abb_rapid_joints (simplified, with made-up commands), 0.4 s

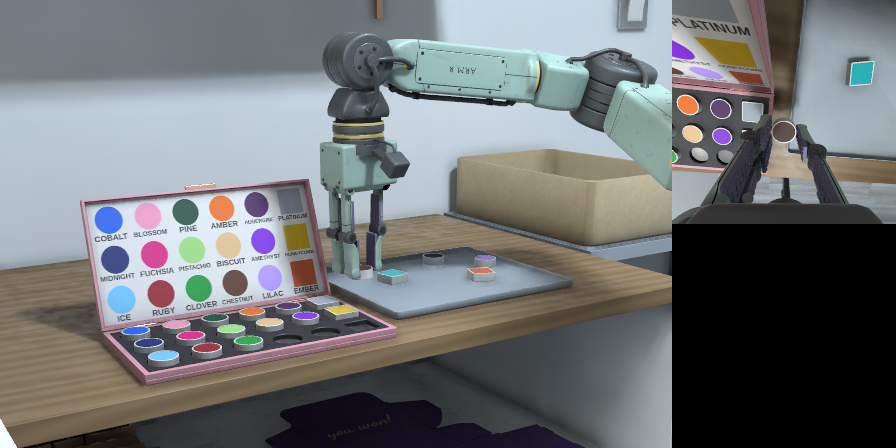R joints 30 104 -78 109 -72 97 -102, 627 203 68, 0 -1 -100, 8 -100 1, 31. Torso joints 551. Base. Camera -332 812 345, 84 -50 -20, -52 -86 -1
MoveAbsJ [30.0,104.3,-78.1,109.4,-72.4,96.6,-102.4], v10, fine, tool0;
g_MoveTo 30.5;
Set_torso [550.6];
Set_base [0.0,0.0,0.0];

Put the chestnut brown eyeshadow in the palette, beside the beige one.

MoveAbsJ [16.9,106.7,-80.1,108.2,-71.1,93.9,-87.7], v300, fine, tool0;
g_MoveTo 27.5;
Set_base [-0.2,-0.2,0.0];
